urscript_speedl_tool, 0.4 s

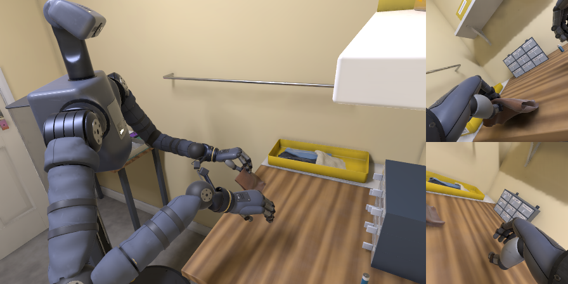R 89 535 582, 30 92 23, 93 -34 13, 32, tips 15 24 124, 21 71 125, 4 71 125, -13 70 121, -27 73 109. L 93 555 851, 66 73 -17, -71 68 17, 0, tips 14 -38 125, 20 -52 126, 3 -50 125, -13 -47 121, -27 -49 109. Base. Camera 768, -4 44 90, 100 8 0

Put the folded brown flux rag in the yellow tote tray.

speedl(in_tool([0.000, 0.000, 0.000, 0.00, 0.00, 0.00]), a=5) # right
rq_move(170) # right
set_thumb([0.000, 0.000, 0.000]) # right
set_index([0.000, 0.000, 0.000]) # right
set_middle([0.000, 0.000, 0.000]) # right
set_ring([0.000, 0.000, 0.000]) # right
set_little([0.000, 0.000, 0.000]) # right
speedl(in_tool([-0.012, -0.066, -0.014, 0.00, 0.00, 0.03]), a=5) # left
rq_move(254) # left
set_thumb([0.000, 0.000, 0.000]) # left
set_index([0.000, 0.000, 0.000]) # left
set_middle([0.000, 0.000, 0.000]) # left
set_ring([0.000, 0.000, 0.000]) # left
set_little([0.000, 0.000, 0.000]) # left
set_base([0.000, 0.000, 0.000])
